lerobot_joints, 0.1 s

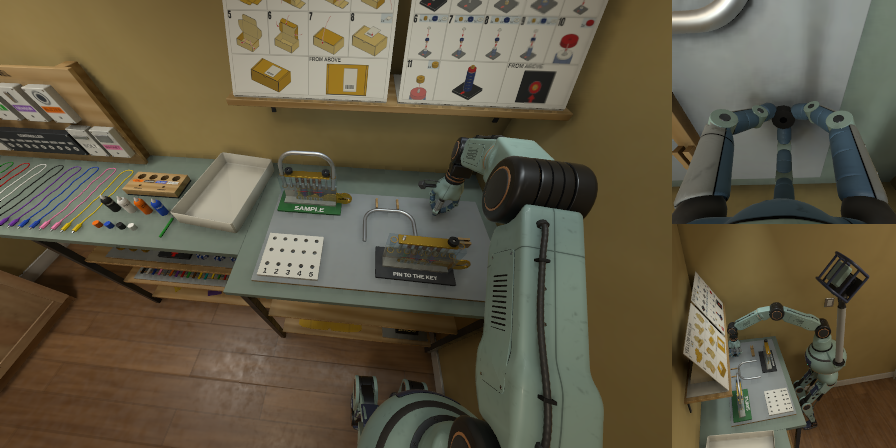R joints 9 52 61 1 59 22, 628 -104 30, 1 0 -100, 85 -52 1, 20, tips 0 -18 145, 15 9 146, -15 9 146. Torso joints 274. Base. Camera 47 217 665, 60 6 -80, 10 -100 0
{"j1.pos": 9.1, "j2.pos": 52.0, "j3.pos": 60.5, "j4.pos": 1.3, "j5.pos": 59.1, "j6.pos": 21.6, "grip.pos": 14, "thumb_x.pos": 0.0, "thumb_y.pos": -18.5, "thumb_z.pos": 145.4, "index_x.pos": 14.7, "index_y.pos": 9.1, "index_z.pos": 145.5, "middle_x.pos": -15.3, "middle_y.pos": 9.2, "middle_z.pos": 145.6, "t1.pos": 273.6, "forward.pos": 0.0, "left.pos": 0.0, "turn_left.pos": 0.0}

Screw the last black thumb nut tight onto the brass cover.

{"j1.pos": 8.9, "j2.pos": 48.7, "j3.pos": 63.1, "j4.pos": 1.3, "j5.pos": 59.7, "j6.pos": 15.2, "grip.pos": 3, "thumb_x.pos": 0.0, "thumb_y.pos": -4.9, "thumb_z.pos": 138.6, "index_x.pos": -3.0, "index_y.pos": -1.9, "index_z.pos": 134.7, "middle_x.pos": 2.1, "middle_y.pos": -1.4, "middle_z.pos": 135.1, "t1.pos": 273.7, "forward.pos": 0.0, "left.pos": 0.1, "turn_left.pos": 0.0}
